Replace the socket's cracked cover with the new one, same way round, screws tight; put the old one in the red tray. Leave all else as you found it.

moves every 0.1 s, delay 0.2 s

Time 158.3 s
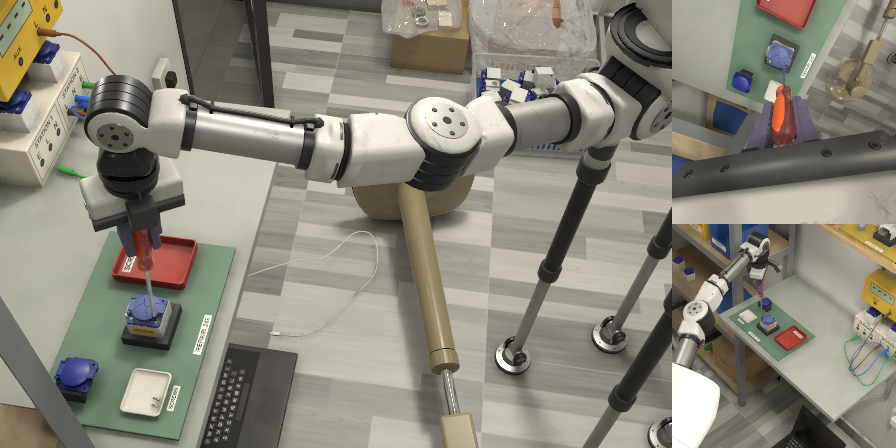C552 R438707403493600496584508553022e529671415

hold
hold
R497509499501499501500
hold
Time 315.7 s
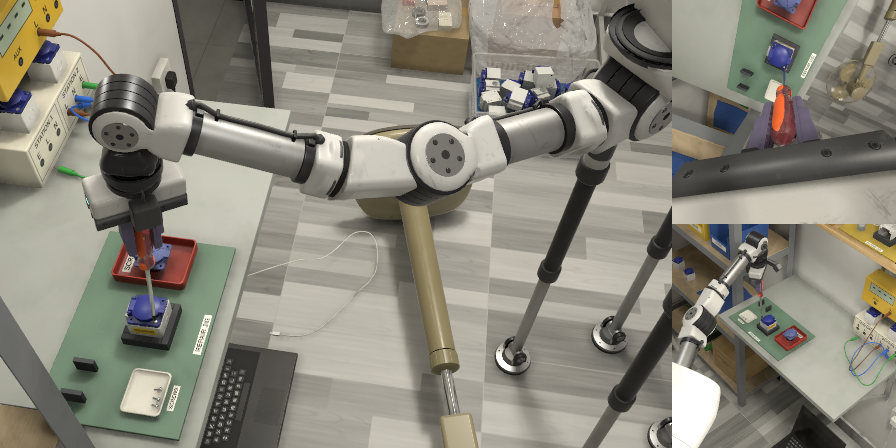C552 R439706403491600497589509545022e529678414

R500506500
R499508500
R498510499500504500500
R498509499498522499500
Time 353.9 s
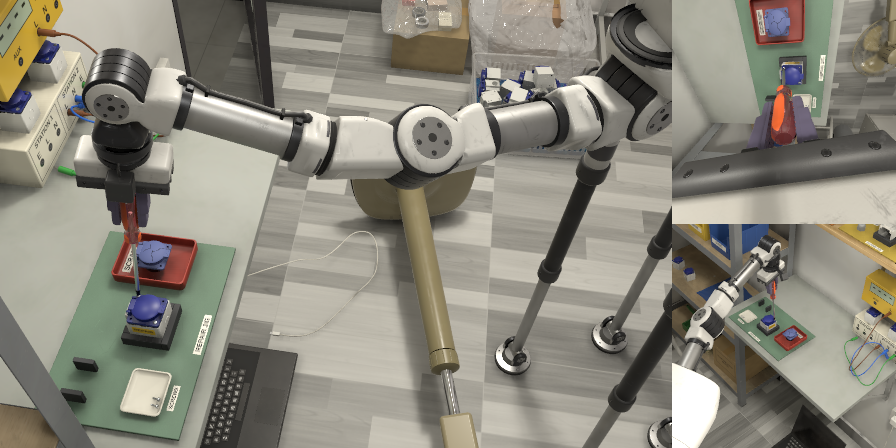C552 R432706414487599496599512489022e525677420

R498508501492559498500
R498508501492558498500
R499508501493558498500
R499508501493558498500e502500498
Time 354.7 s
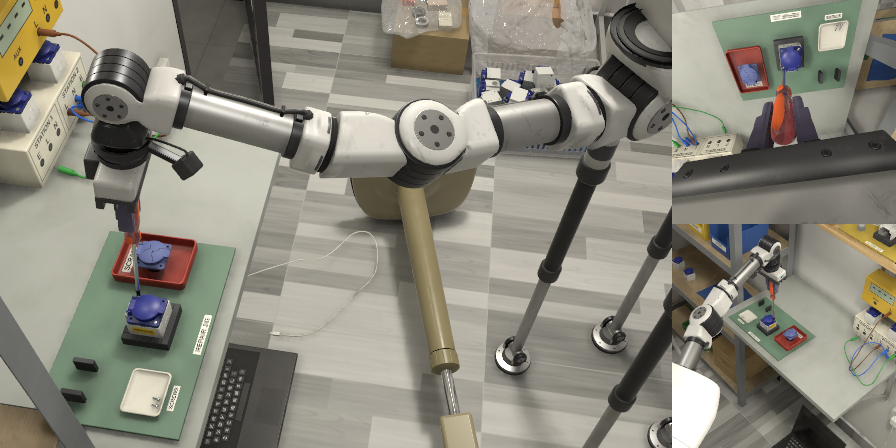C552 R432707414487599497484495401022e526675420

R499508499493559498500
R500508500492559498500
R500508500492558498500
R499508499492558498500
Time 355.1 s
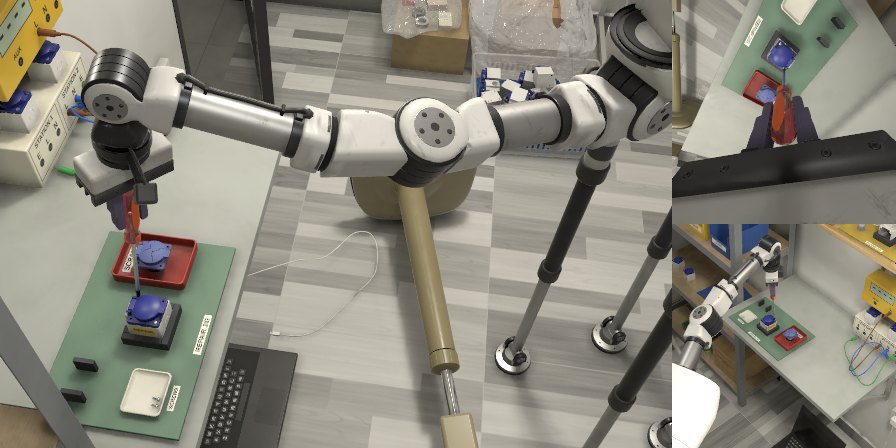C552 R432707415487599497412487453022e526675420

R499508499493558498500e501499499
R499508499492558498500
R499508499492558498500
R498508499492558498500
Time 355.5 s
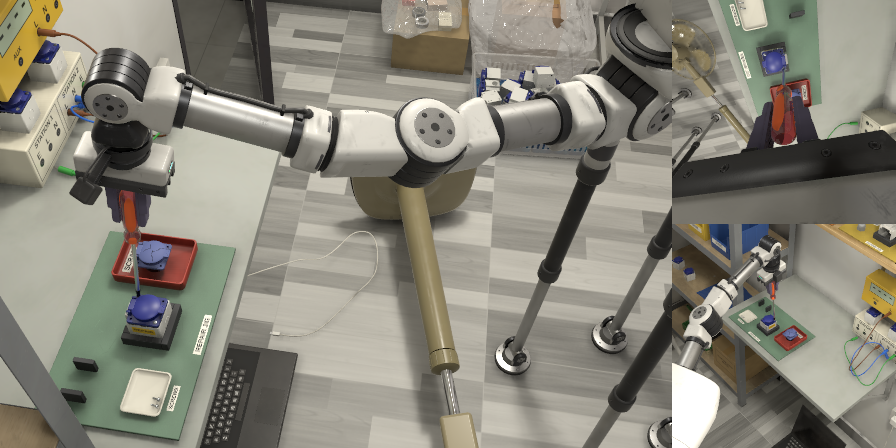C552 R432707415488599497406489532022e526674419

R498508499492558499500
R498508499493555499500
R498508499496536499500
hold
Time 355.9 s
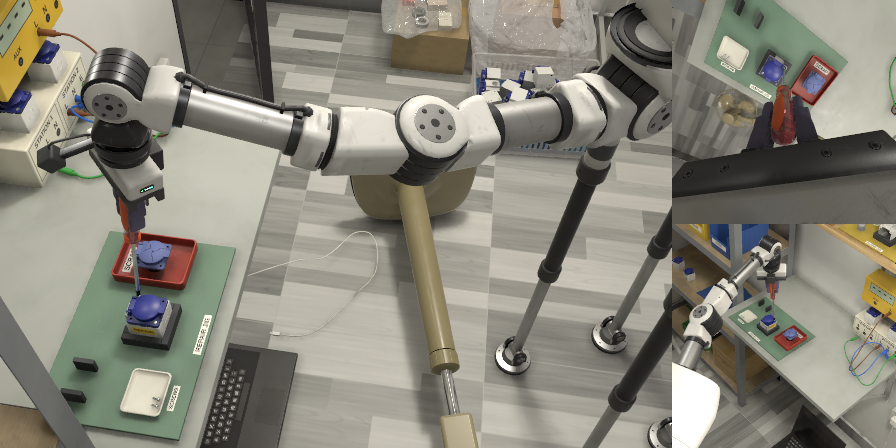C552 R432707415488599496449497586022e526674420

R498508500500504500500
hold
hold
R498504500
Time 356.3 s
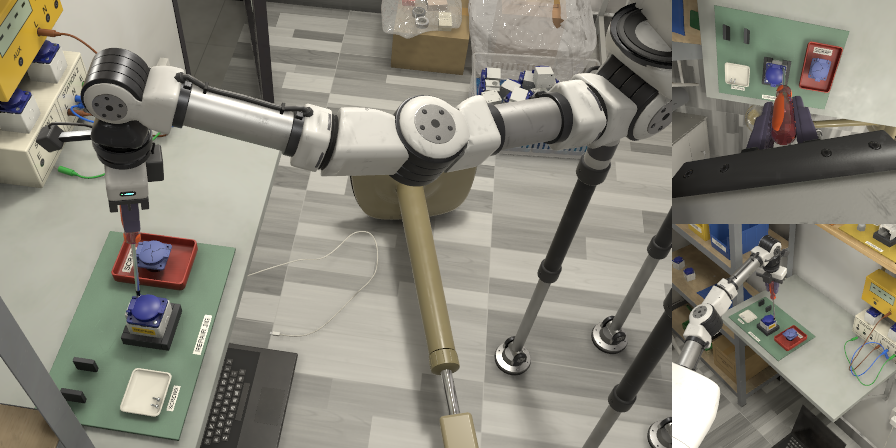C552 R432707414488599496478501598022e526674420

R499500500
R499497500
R500495501501497500500
R500495501503478501500e500495501
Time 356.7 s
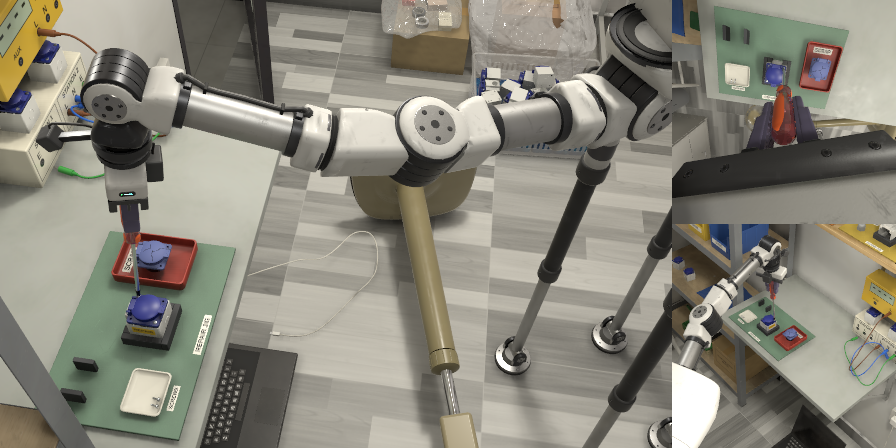C552 R432707414488599497479501598022e526674420

R500498501505457501500e501497500
R500500500507446501500
R500500501508444501500
R500500500508443501500
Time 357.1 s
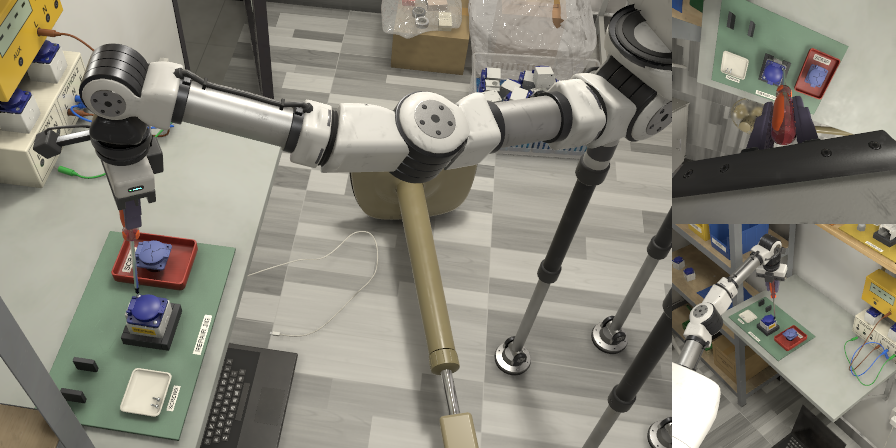C552 R432705415488599497451497587022e526673420

R499500500507443500500
R499500500507443500500
R499499501507444501500e500498501
R500500500507444501500
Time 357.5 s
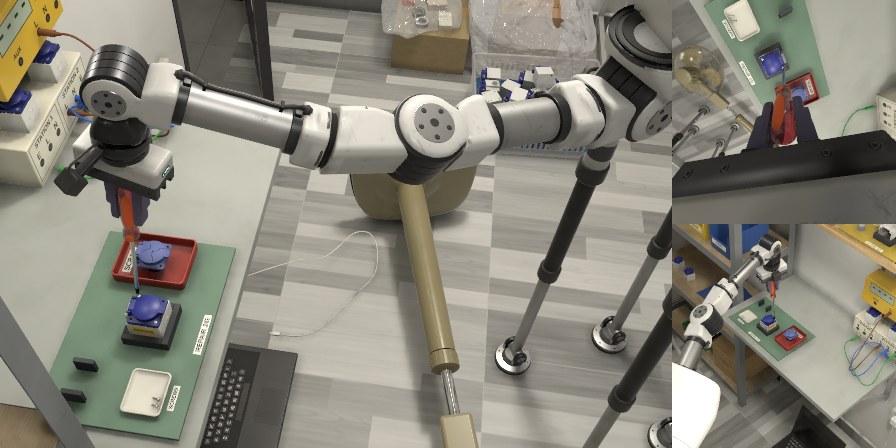C552 R432705415488599497402489514022e525674422

R500499499508443501500
R499500500508443501500
R499500499507443501500
R500500500507444501500
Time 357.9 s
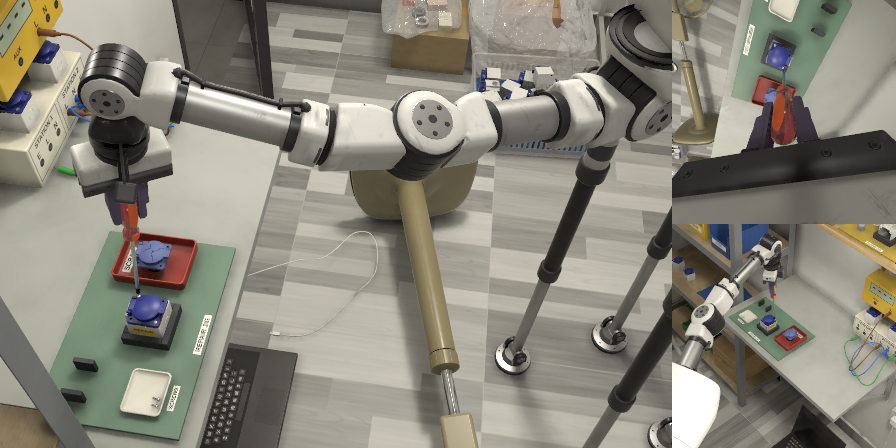C552 R432705415488599497422489438022e525674422

R501500499508444501500e501499497
R500500498508443501500
R500499498508443501500
R500500500508443501500
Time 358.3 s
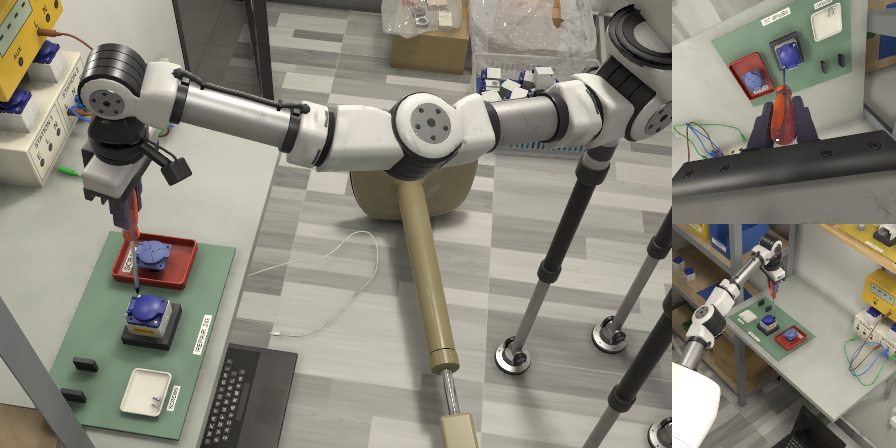C552 R432705414488599497491496400022e525674422

R501500500507443501500
R501500499507443501500
R501500499508444501500
R501500500508444501500e501500498
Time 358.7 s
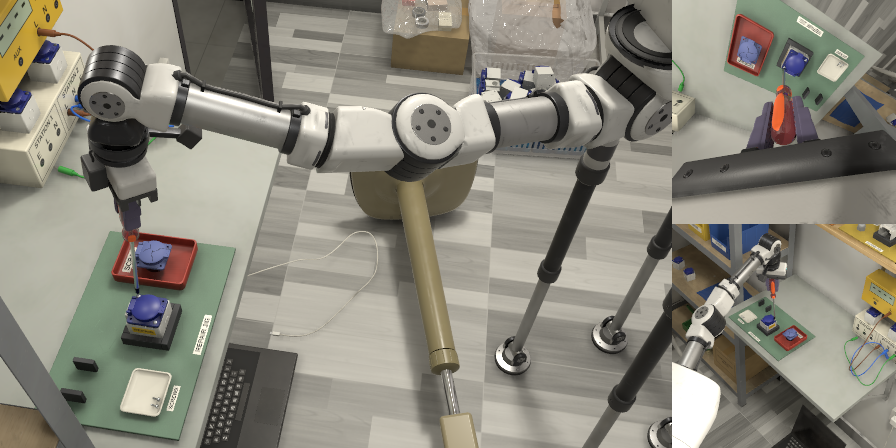C552 R432705414488599496566506425022e525675422

R501500500508443501500
R502499500507443501500
R502500500507447501500
R501500500505466501500
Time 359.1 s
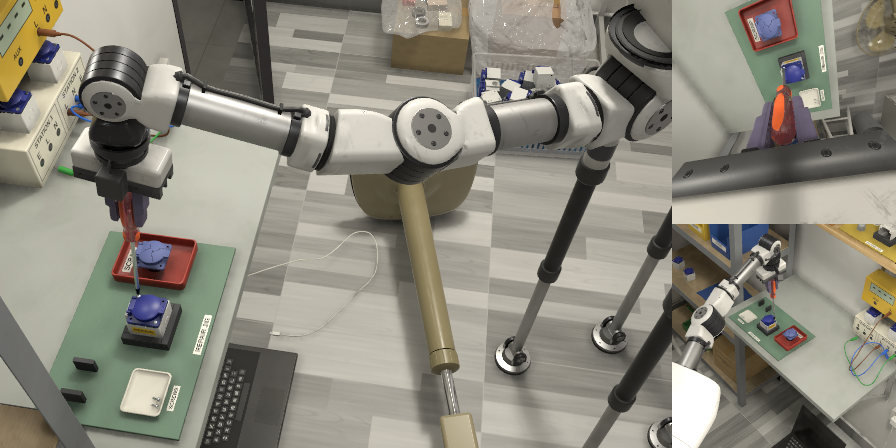C552 R432705414488599497599512497022e525676421

R500500500
R500500500500498500500
hold
hold
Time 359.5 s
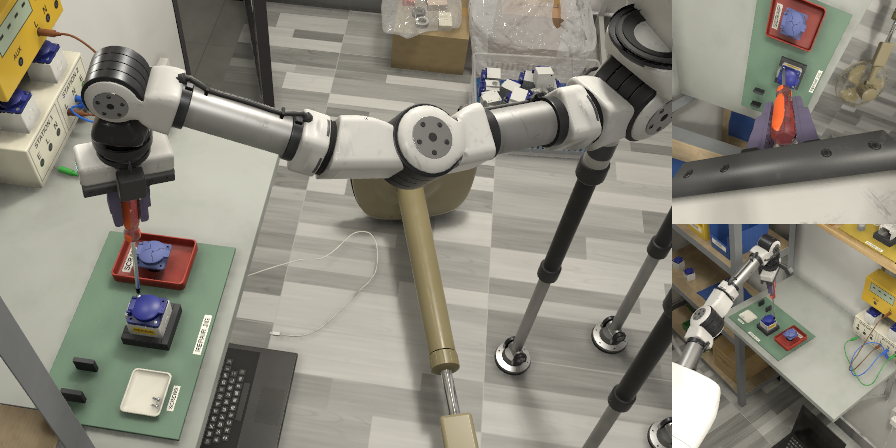C552 R432705414488599497592513537022e525677420

R500500500
R499501499
R499504499
R499506500
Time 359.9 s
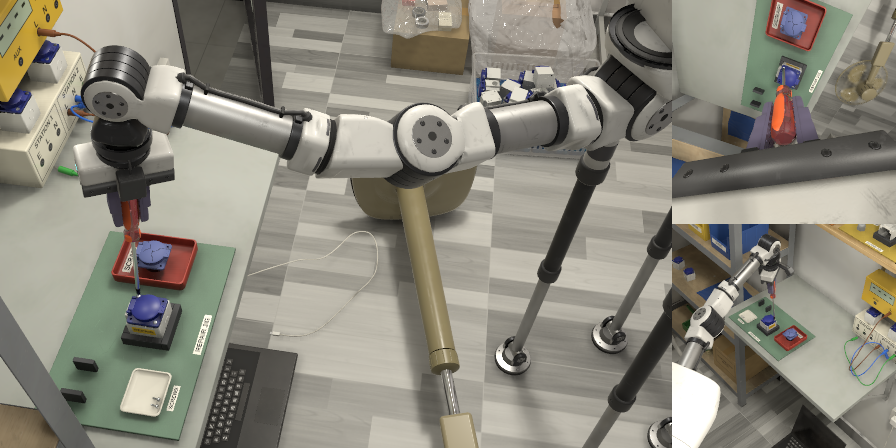C552 R432705414488599496592513537022e525677420

R500508500500499500500
R499508499500503500500
R498508499497522499500
R498508499494543498500e500499501
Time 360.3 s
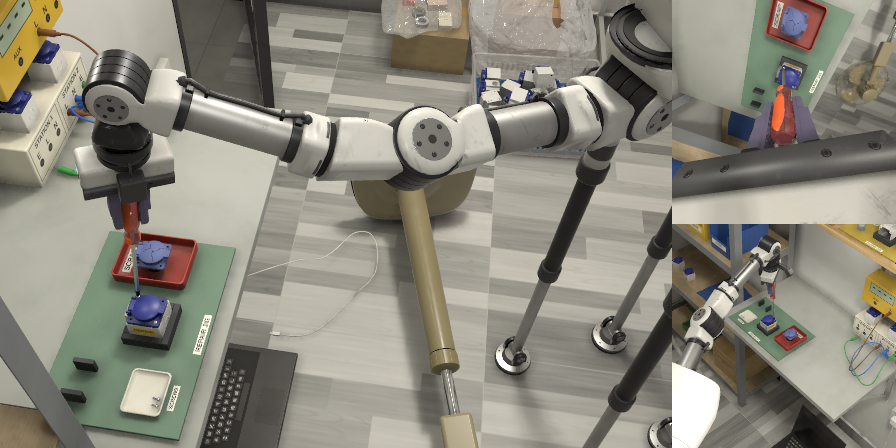C552 R432707414487599496592513536022e525678420

R498508500492555498500e501498499
R498508500493557498500
R498508500492558498500
R498508500492558498500
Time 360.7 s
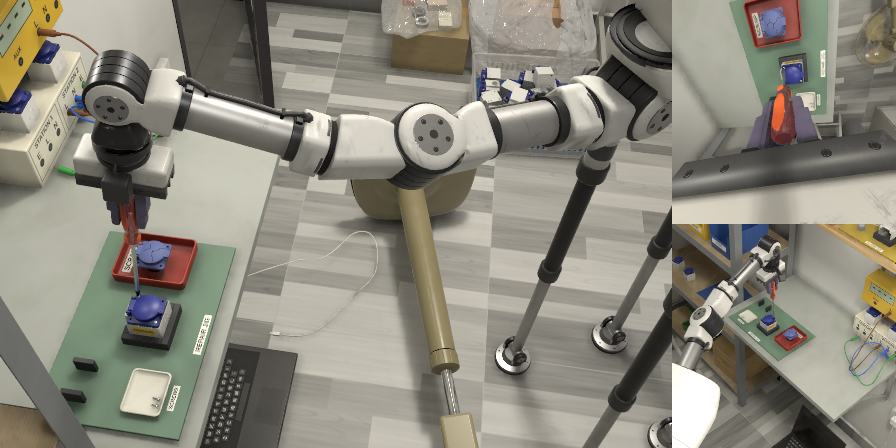C552 R432707414487599496597512479022e525677420

R498508500492558498500
R498508500493558498500
R499508500492558498500e501500498
R499508501492558498500e503500497
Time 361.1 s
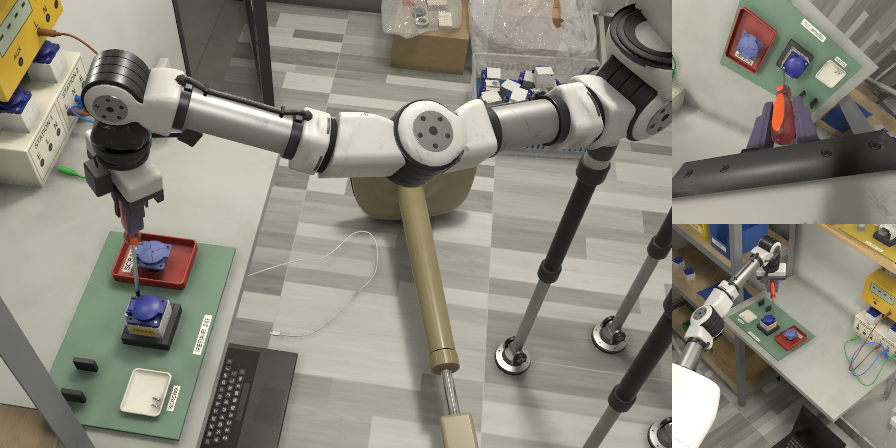C552 R432707414487599497543502410022e525676421

R499508500492558498500
R499508500493558498500
R499508500493558498500
R499509500492558498500
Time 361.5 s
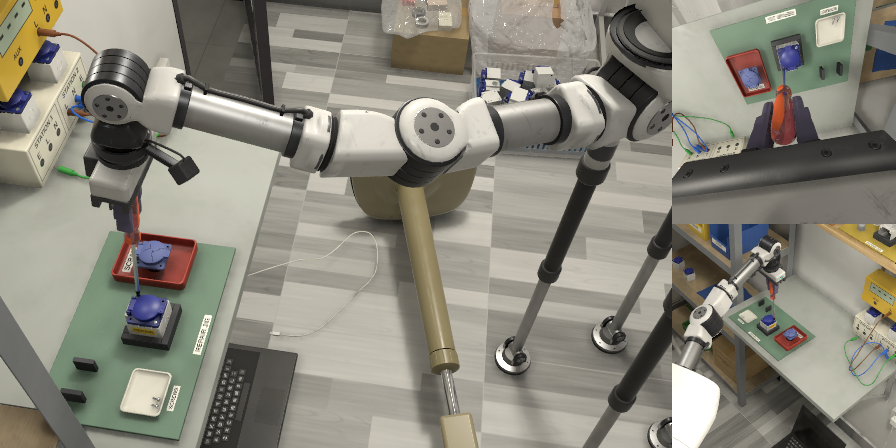C552 R432707414487599497474493404022e526675420

R500509500492558498500
R500509499492558498500e502501496
R499509499493558498500e502500498
R499508499492558498500e500500499
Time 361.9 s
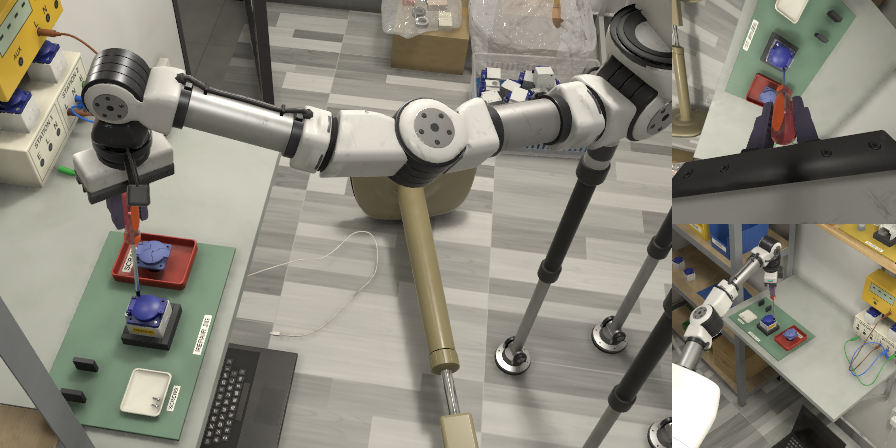C552 R432707415487599497408487462022e526675420

R499508499492558498500e500502500
R499508499492558498500e501502499
R499508498492558499500e499502497
R498508499492559499500e499502499
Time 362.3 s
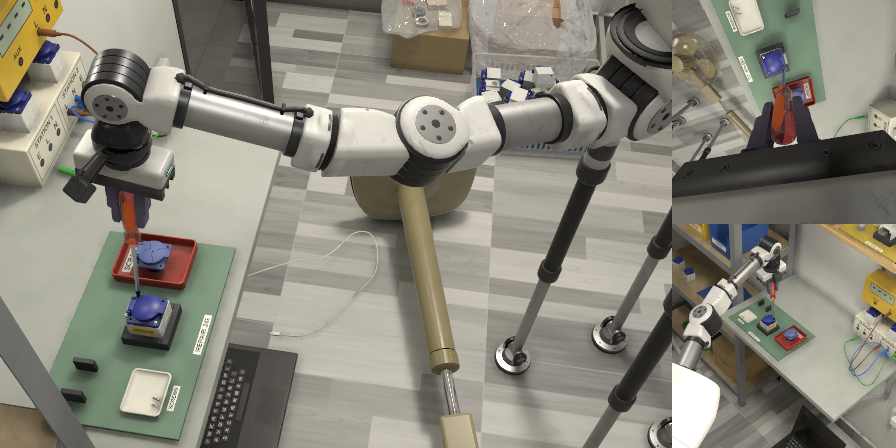C552 R432707415488599497409490541022e526674420

R498508499492558499500e500502498
R498508499492554499500
R498508499496536499500
hold
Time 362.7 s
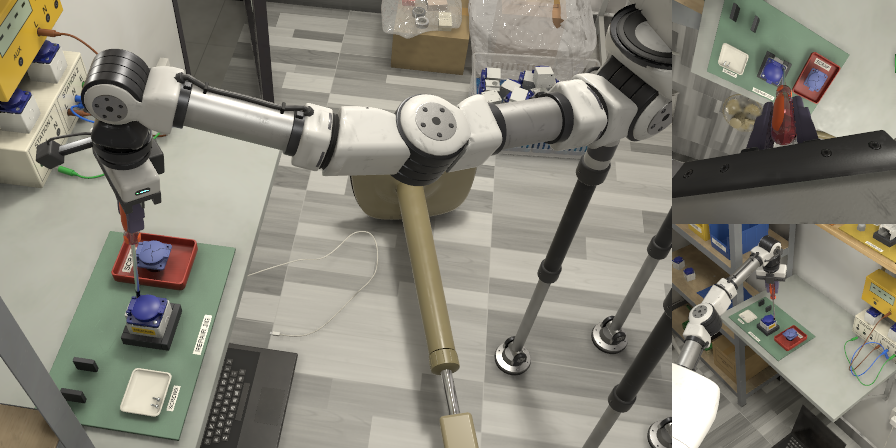C552 R432707414488599496458498591022e526674420

R498508500500504500500
hold
hold
R498504500
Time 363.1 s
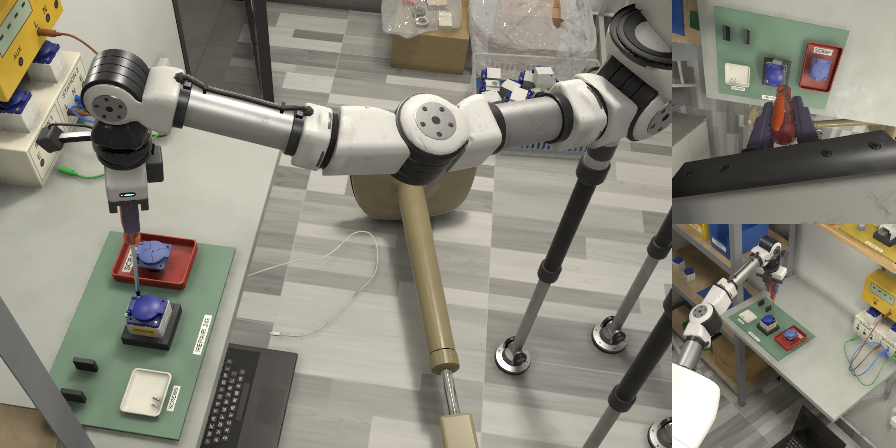C552 R432707414488599497478501598022e526674420

R499500500
R499497500500501500500
R500495500501497500500
R500495501503478501500
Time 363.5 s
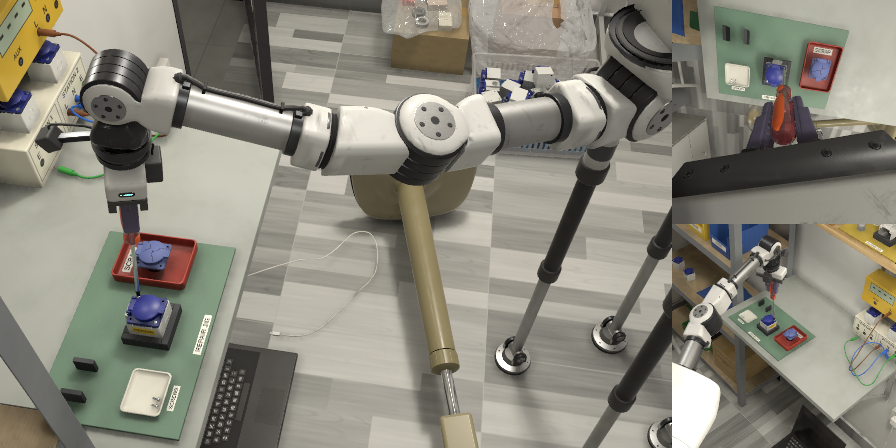C552 R432707414488599497479501598022e526673420

R500498501505457501500
R500500500507446501500
R500500500508444501500
R500500500508443501500e499498500
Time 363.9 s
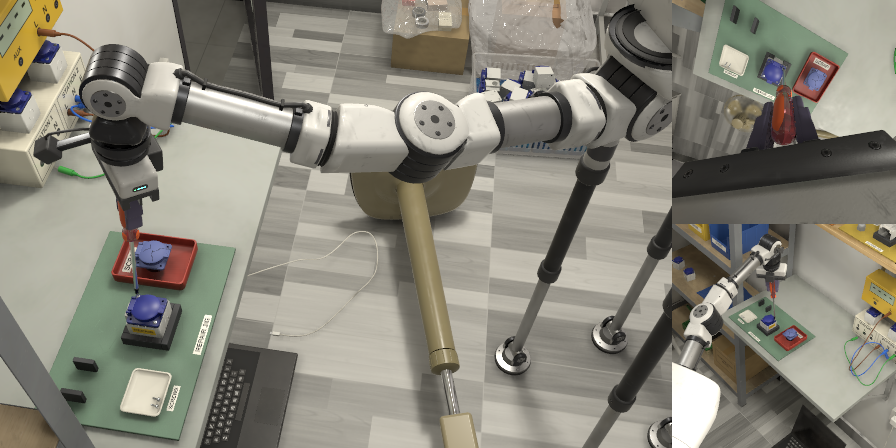C552 R432705415488599497443496582022e526673420

R499500501508443501500
R499499500507443501500
R499500501507444501500
R499500500507444500500
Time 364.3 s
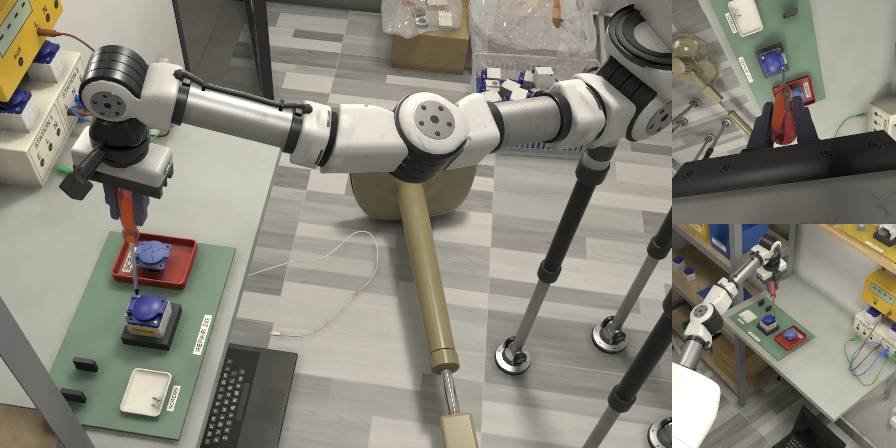C552 R432705415488599497402488514022e526673420

R499500500508444501500
R500499500508443501500e500499500
R500500499508443501500
R500499499508443501500
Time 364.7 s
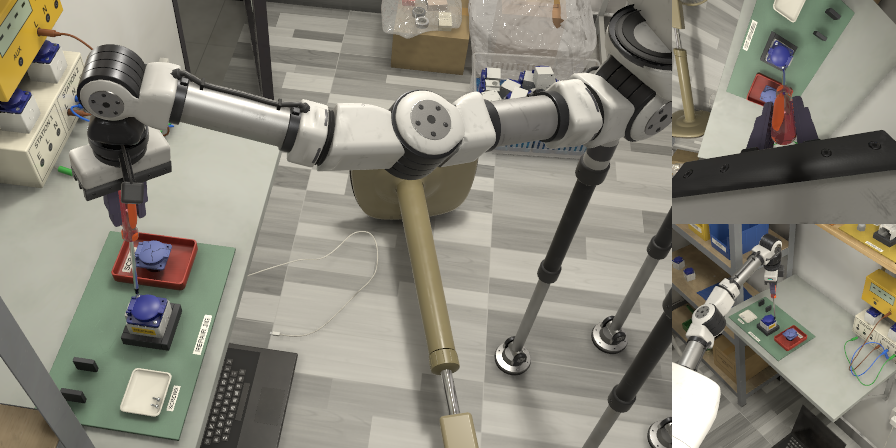C552 R431705415488599497422488438022e525674422

R500500499508444501500
R500500499507444501500
R501500499507443500500e501499501
R501500499508443500500
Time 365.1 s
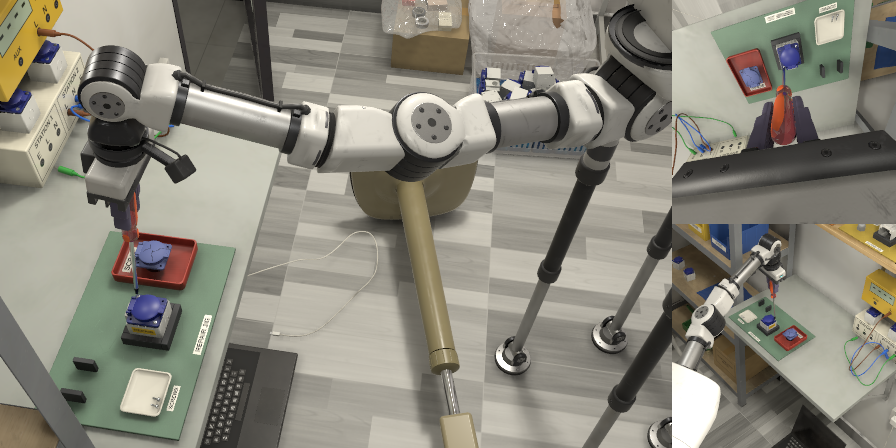C552 R431705414487599497491496400022e525674422

R501499498508443501500
R501500499508443501500
R501500499507443501500
R501501500508444501500e501502497
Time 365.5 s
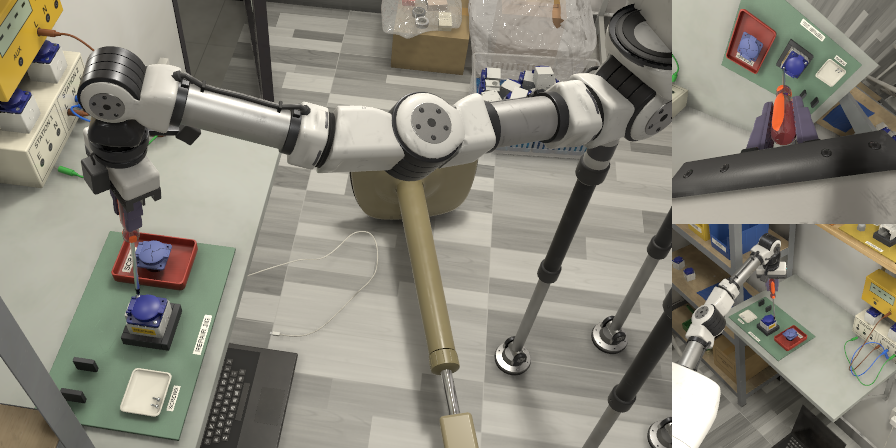C552 R432705414488599497566506425022e525674422

R501500500508444501500
R501499500508443501500
R501500501507447501500
R500500501504466501500
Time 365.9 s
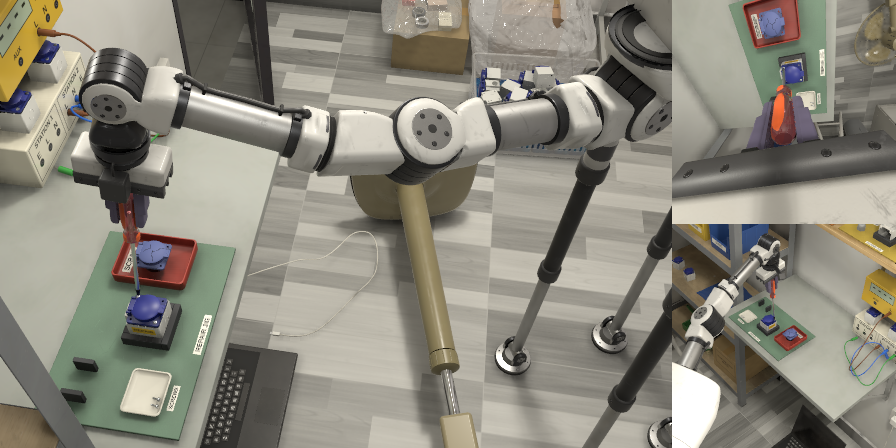C552 R432705414488599497599512497022e525675421

R500500500501486500500
hold
hold
hold
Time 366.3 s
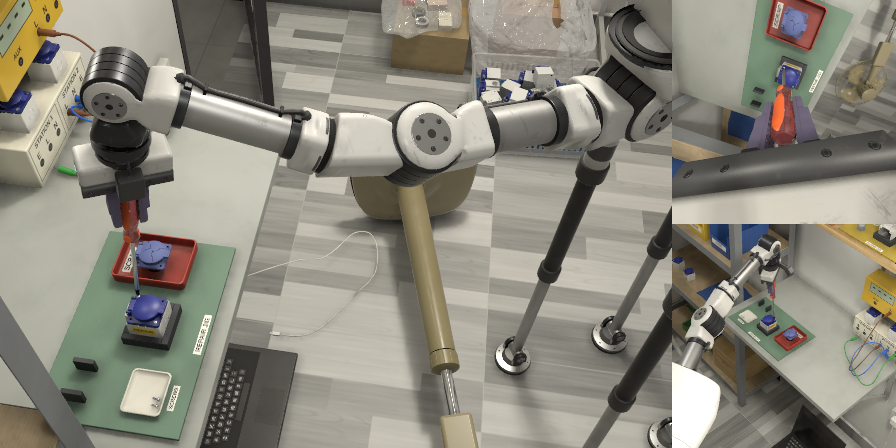C552 R432706414488599496592512537022e525676421

R501501500
R500504500
R500507500
R499508500
R499508499500503500500
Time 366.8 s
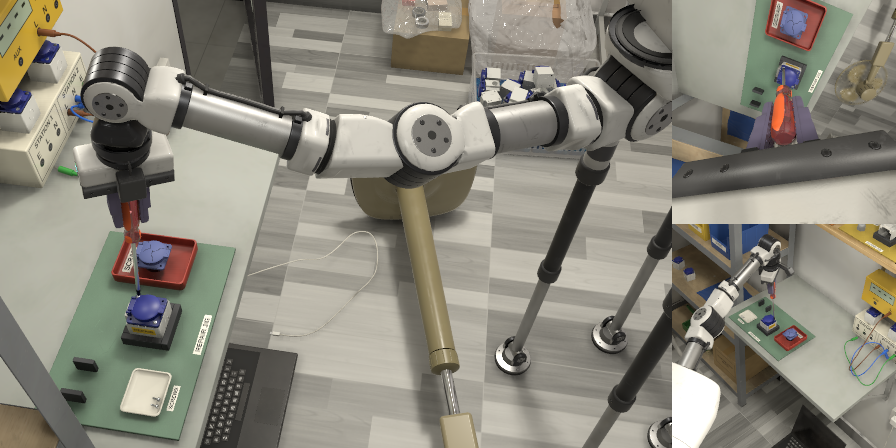C552 R432706414488599496592513537022e525677420

R498508499498522499500e502500499
R498508499494543499500e500499498
R498508500493555498500e501499500
R498508500492557498500
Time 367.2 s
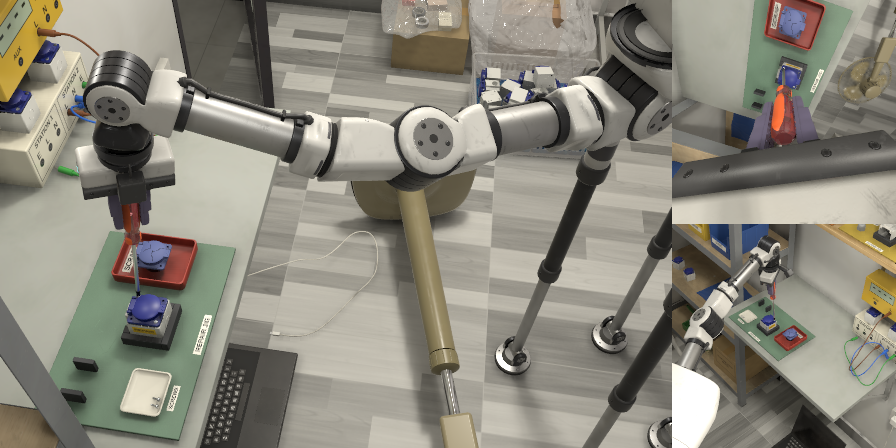C552 R432707414487599497595513527022e525677420

R498508500492558498500
R498508500492558498500
R498508500493558498500
R498509500492558498500
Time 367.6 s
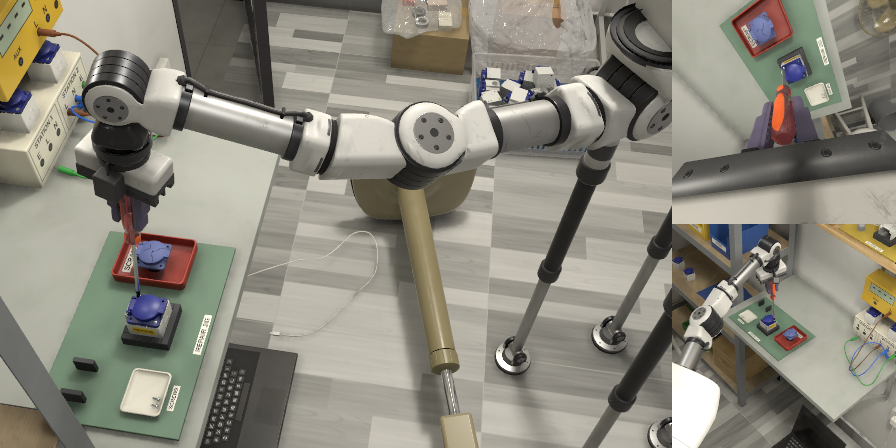C552 R432707414487599496581508442022e525676420

R499509501492558498500e501500498
R499509501492558498500
R499509500493558498500
R499509500492558498500
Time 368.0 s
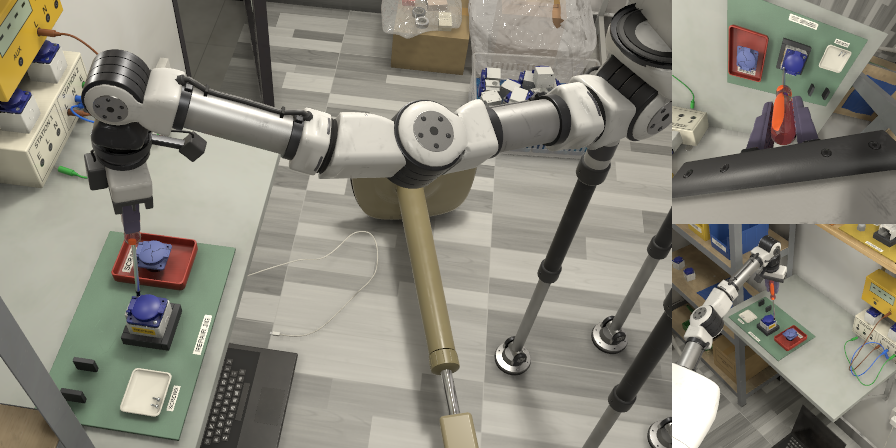C552 R432707414487599496515498401022e526675420

R499509500492558498500
R499509500492559498500
R499509499492558498500e500498498
R499509499492558498500e501499498
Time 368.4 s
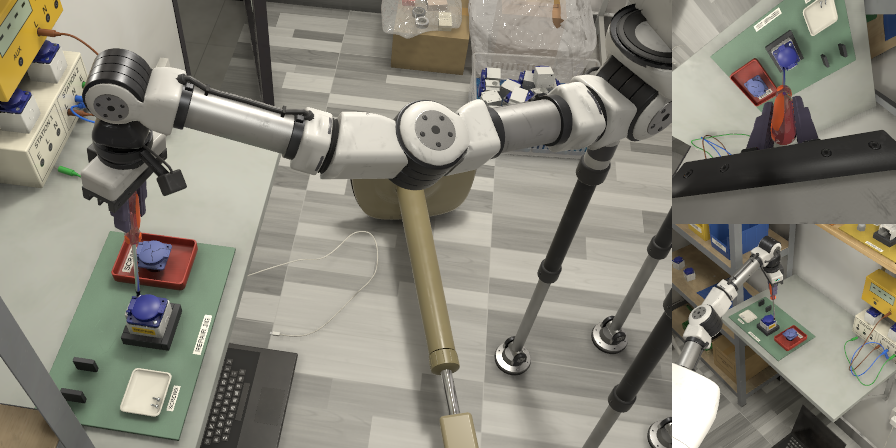C552 R432707415487599496447490416022e526676419

R499509499492558498500
R499509499492558498500
R499508499492558498500
R499508499492558498500
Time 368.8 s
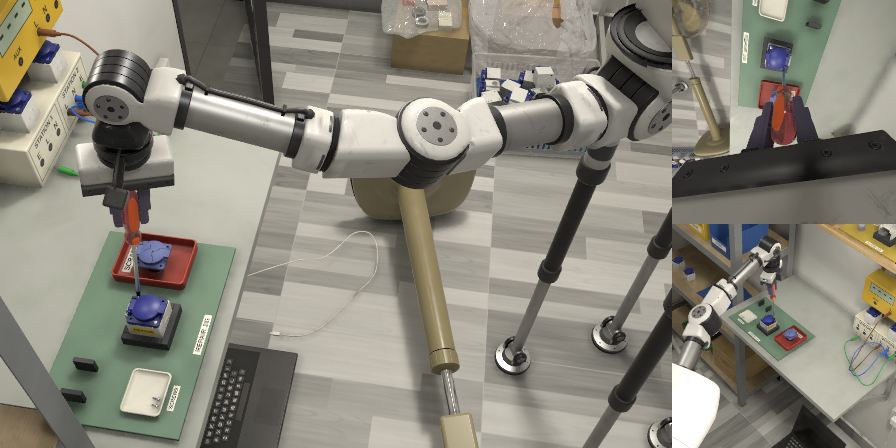C552 R432707415487599497401487492022e526675419

R498509499492558498500
R498509499492558499500e500500498
R498508499492558499500e501500497
R498508499493555499500e501501497
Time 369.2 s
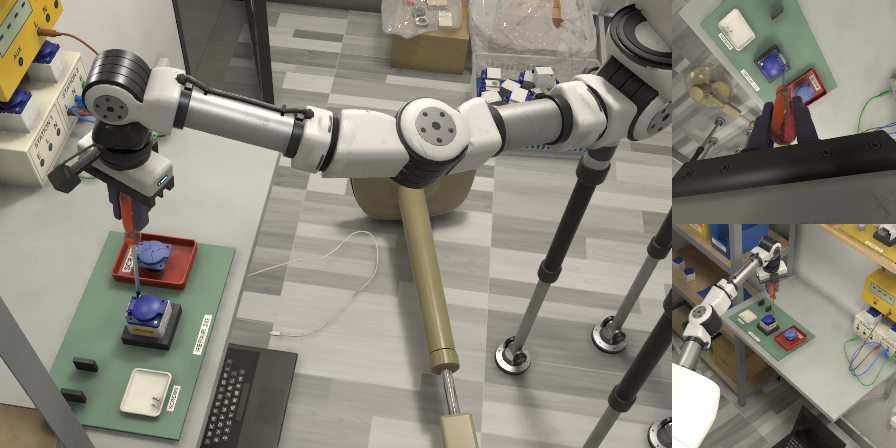C552 R432707415488599497426493567022e526674420

R498508499495536499500
hold
R498508499500504500500
hold
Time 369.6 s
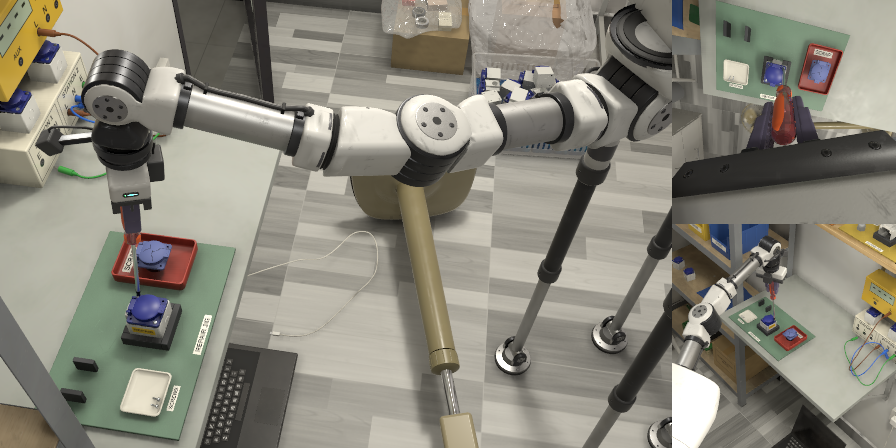C552 R432707414488599496476500597022e526673419

hold
R498504500
R498500500
R499497501
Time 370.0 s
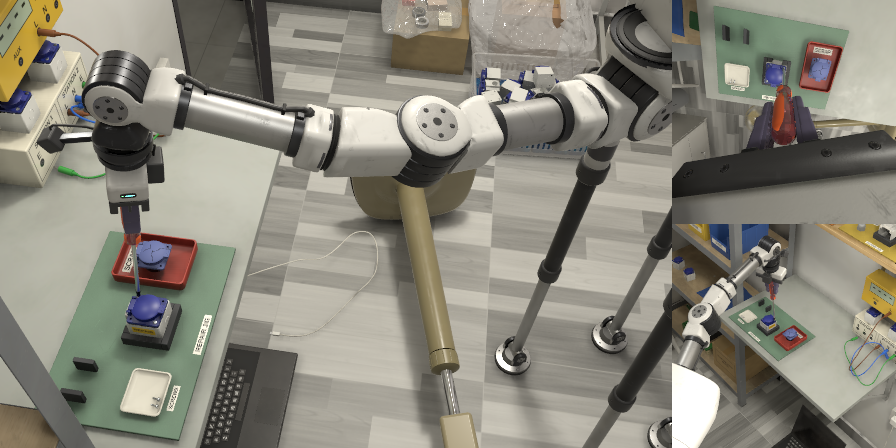C552 R432707414488599497478500598022e526673419

R500495501500497500500
R501495500503478501500
R500498500506457501500
R499500500507445501500
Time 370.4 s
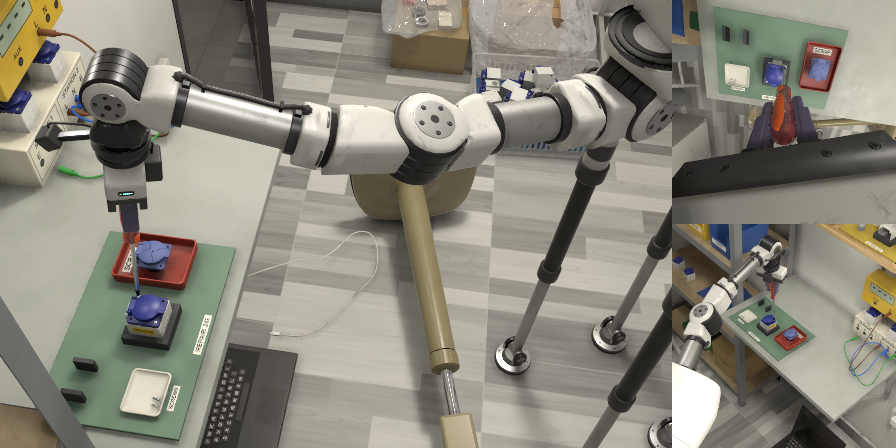C552 R432706415488599497477501597022e526673420

R499500502507444501500
R500500501507444501500e499499500
R500500500508444501500
R499499499508443501500
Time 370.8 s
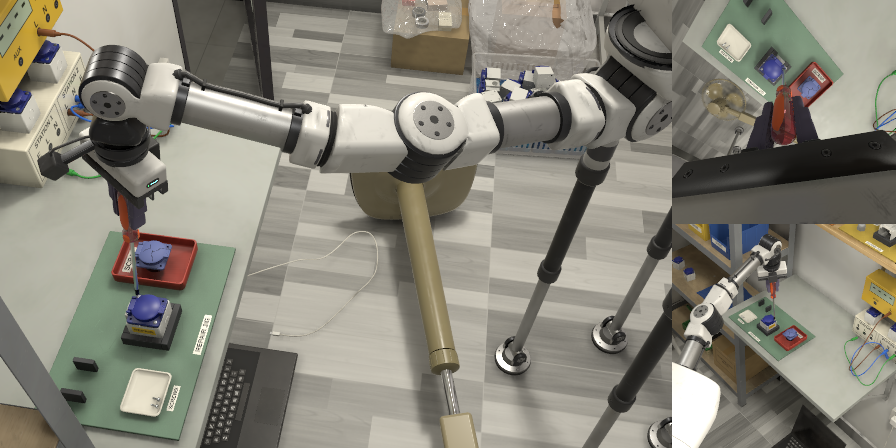C552 R432706415488599497421493561022e526673421

R499500500508443501500
R499500501507443501500
R500500500507443501500
R500499500507444501500e499498501
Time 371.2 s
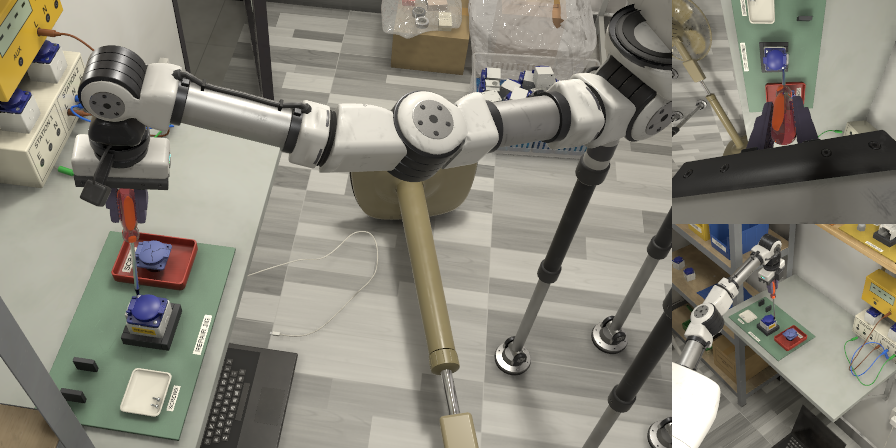C552 R432706415488599497402488484022e525673421

R499500500508444501500
R499499499508443501500
R500500499508443501500
R501500499508443501500
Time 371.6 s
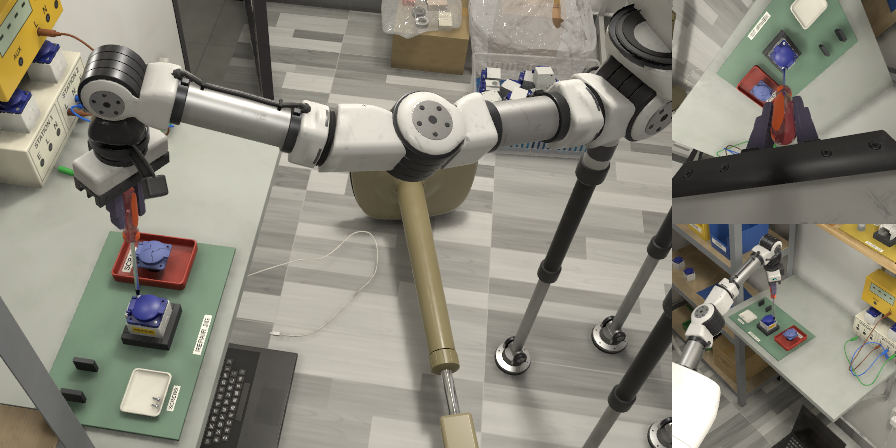C552 R431706415488599497444490417022e525673422

R501500499507444501500e501499498
R501500499508444501500
R501499499508443501500
R501500499508443501500
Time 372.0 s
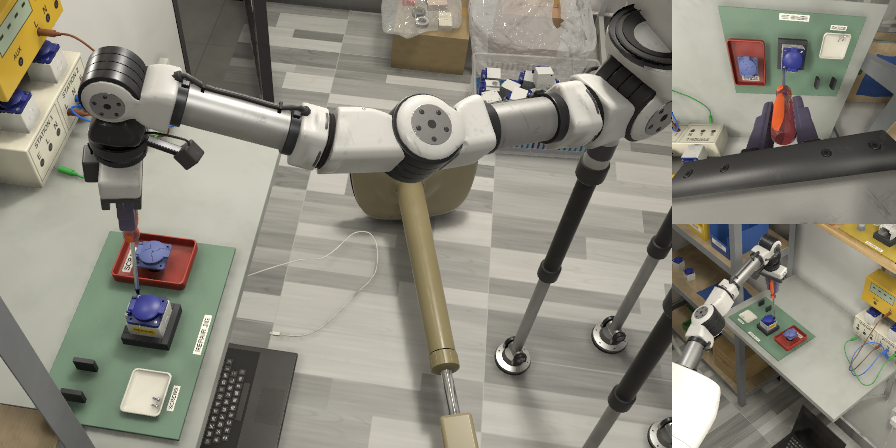C552 R431706414488599496531500405022e525674421

R500500500508443501500
R501500500508444501500
R501500500507444501500e500500498
R501500500507443501500
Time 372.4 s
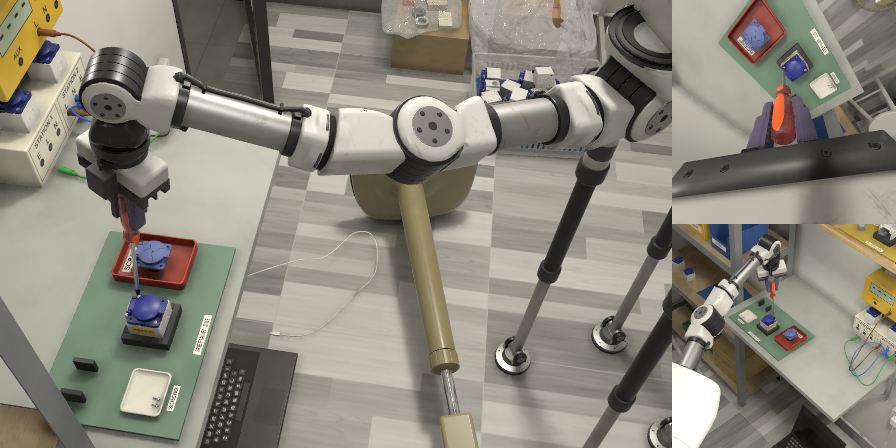C552 R432706414487599497590510458022e525675421

R501499500507447501500
R501500500505466500500
R500500500502486500500
hold
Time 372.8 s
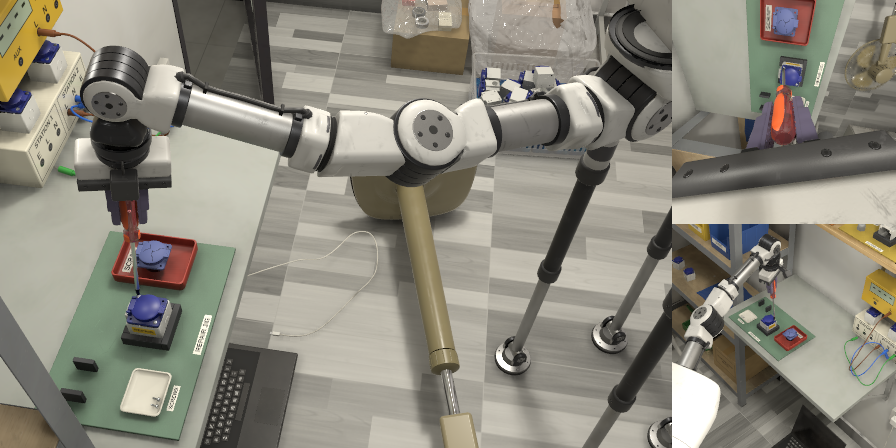C552 R432706414488599496596513526022e525676420

hold
hold
R500502500
R499504500
R499507499
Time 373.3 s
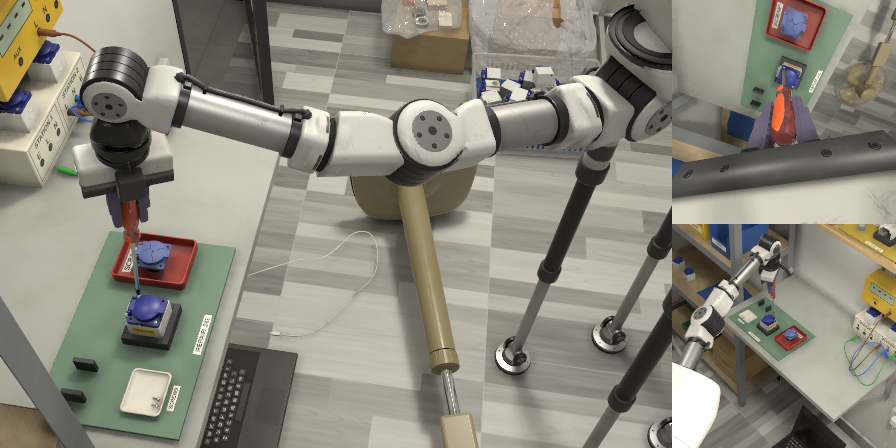C552 R432706414488599496592512537022e525676421

R499508500
R499509499500503500500
R498509499497522499500
R497509499494543499500
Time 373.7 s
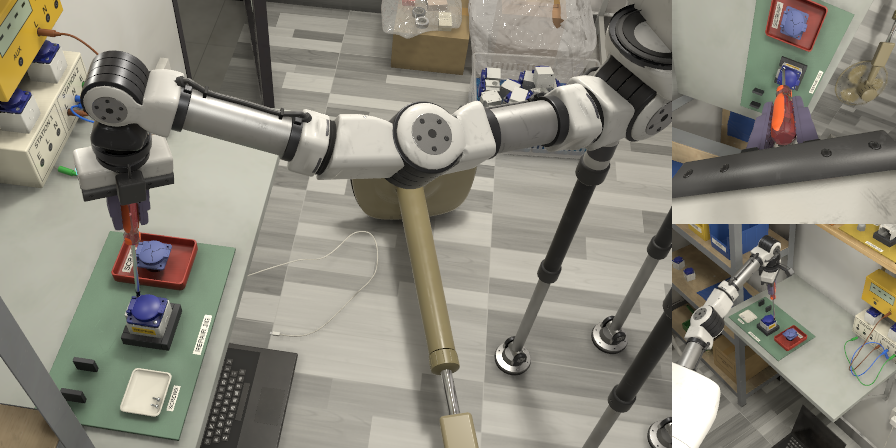C552 R432707414488599496592513537022e525677420

R497509500493555499500
R497509500492557499500e501500497
R497509500492558498500
R497509500492558498500
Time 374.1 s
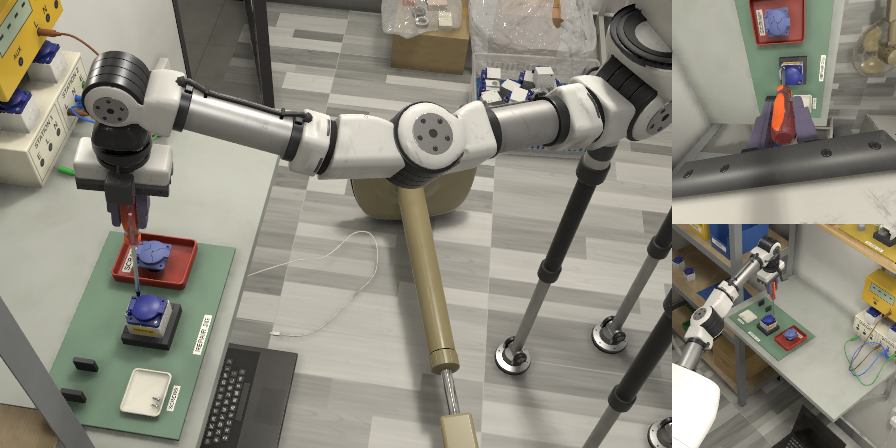C552 R432707414487599497597512479022e525676420

R498509500492558498500
R498510500493558499500
R499510500493558498500
R498510500492558498500e501502499
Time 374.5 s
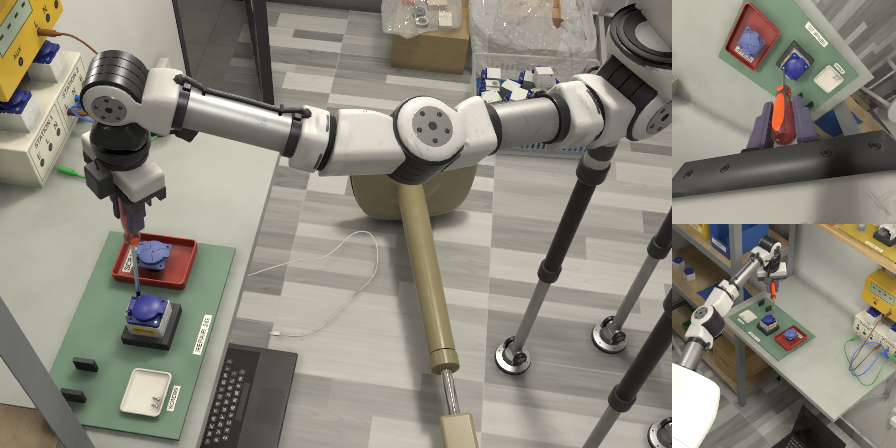C552 R432707414487599496552503415022e525676421

R498510501492558498500e501500499
R499510500492558498500e501501497
R499510500492558498500
R499510499493558498500
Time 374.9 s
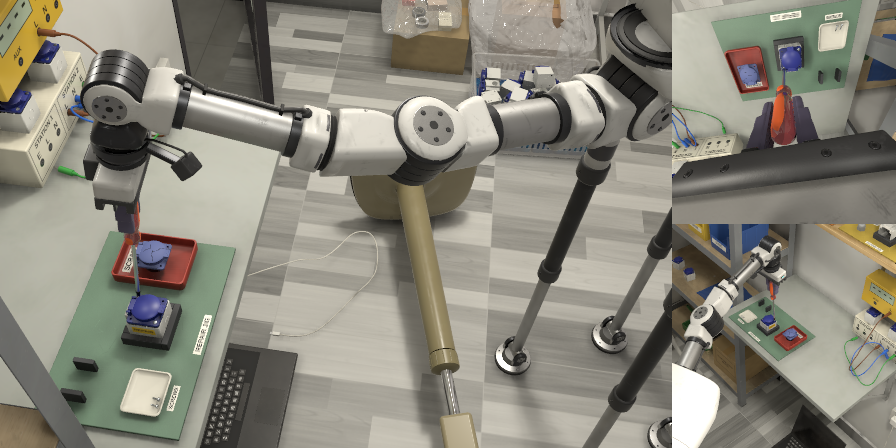C552 R432707414487599497484495401022e525675421

R499510499493558498500
R499510499492558498500
R499510499492558498500
R499510499492558498500e502501497
